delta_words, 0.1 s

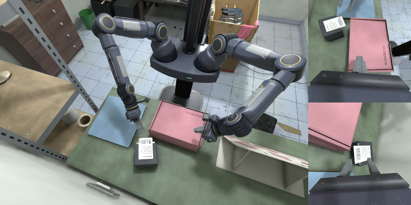R -108 798 319, 29 68 -67, 3 -71 -71, 46. L 174 744 288, -49 84 24, 43 0 90, 0. Base. Camera 933, -4 85 52, 100 5 0

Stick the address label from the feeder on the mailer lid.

R right 1 down 4 near 3 tipaway 0 L right 0 tipaway 0 open 1 B500500500
